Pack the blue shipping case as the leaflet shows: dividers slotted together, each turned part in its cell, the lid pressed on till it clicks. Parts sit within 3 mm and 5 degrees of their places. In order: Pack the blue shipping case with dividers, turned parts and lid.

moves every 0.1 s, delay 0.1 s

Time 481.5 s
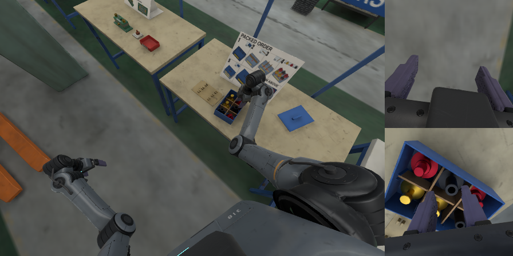C569 R578675357500600500511500401040e555638278 L362689260500600500586500550094e431640202

R554499493500496500500
R554499493500495500500
R554499492500495499500
R554499492500495499500
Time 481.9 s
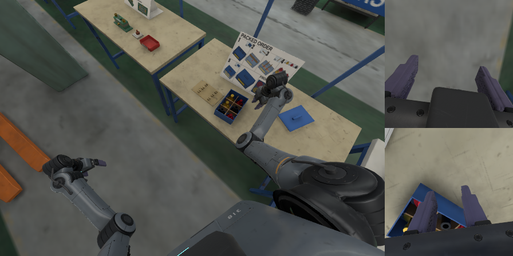C569 R601675355500600500518500402040e562638282 L361690261500600500586500550094e430640204

R554500493500495500500
R554500493500495500500
R554499493500495499500
R554500493500496499500
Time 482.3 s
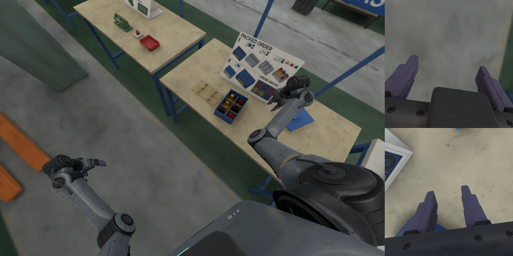C569 R625675352500600500526500403040e575636286 L361690261500600500586500550094e430640204

R554500492500496500500
R553500492500495500500
R554501493500496499500
R554501493500496499500
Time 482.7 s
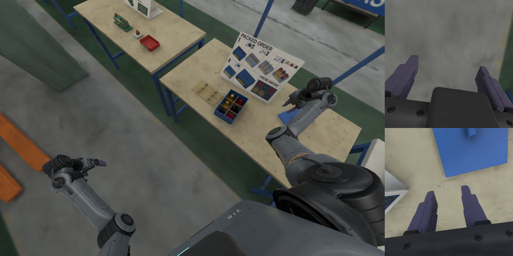C569 R649676348500600499533499406040e593631286 L361690261500600500586500550094e430640204

R553501493501496500500
R549501494501497500500
R538502495
R526502496500499499500
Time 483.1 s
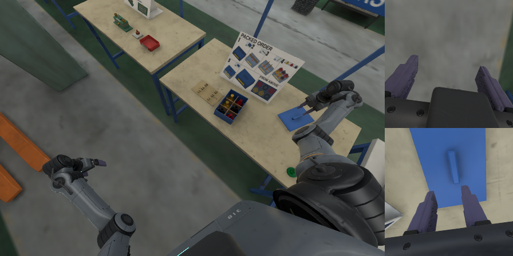C569 R672676345500600499538500407040e614620283 L361690261500600500586500550094e430640204

R512502498
R503500500
hold
hold
R499509499
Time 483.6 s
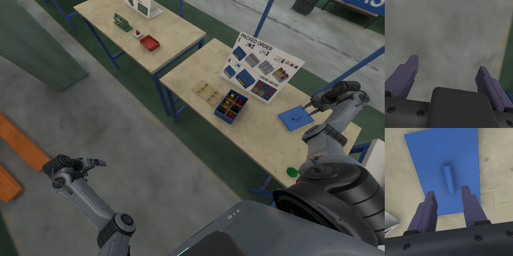C569 R677676345500600499538499408040e620615282 L361690261500600500586500550094e430640204

R498518498
R498526499
R499530500
R500528500
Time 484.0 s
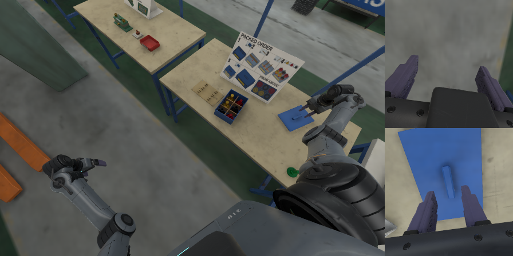C569 R676684344500600499538499408040e621615281 L361690261500600500586500550094e430640204

R500524500501500500460
R500519500
R501513500
R501507500
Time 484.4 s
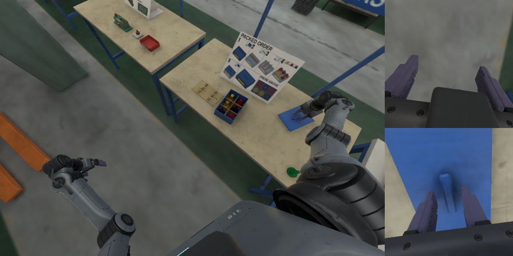C569 R676695344500600500538500408040e622613281 L361690261500600500586500550094e430640204

hold
hold
hold
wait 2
R499489500
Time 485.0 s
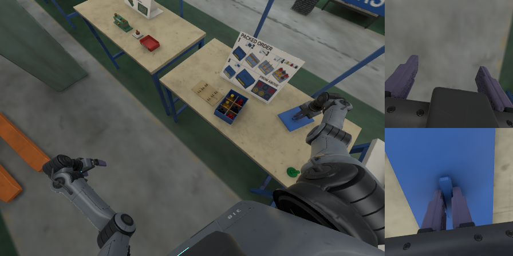C569 R676696344500600500538500408015e622613282 L361690261500600500586500550094e430640204

R498477501
R493464501500498500500
R484456501500496501500e483515502
R470462501499495501500e469521510
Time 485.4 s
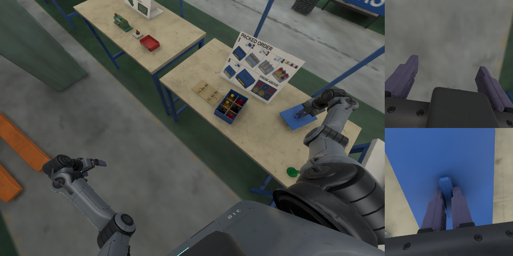C569 R675690344501600500539500408015e621616280 L361690261500600500586500550094e430640204

R457473501499494501500
R450486502499494500500
R448494503499494500500e445522512
R446499504499493501500e445522504
